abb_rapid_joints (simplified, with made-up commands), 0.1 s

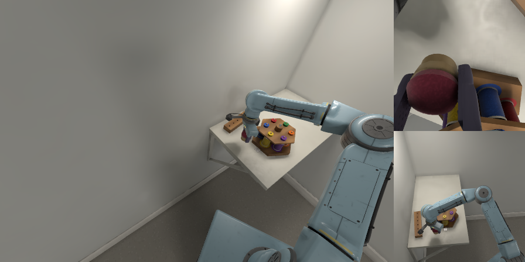R joints 19 65 78 98 140 -90 -17, 546 213 85, 0 0 -100, 89 46 0, 46. Torso joints 521. Base. Camera 10 218 655, 59 28 -76, 43 -90 0
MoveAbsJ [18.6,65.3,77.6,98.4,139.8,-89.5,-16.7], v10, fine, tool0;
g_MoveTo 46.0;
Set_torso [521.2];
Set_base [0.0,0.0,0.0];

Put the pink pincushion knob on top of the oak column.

MoveAbsJ [22.4,64.7,82.9,94.7,144.8,-97.8,-31.0], v400, fine, tool0;
g_MoveTo 36.2;
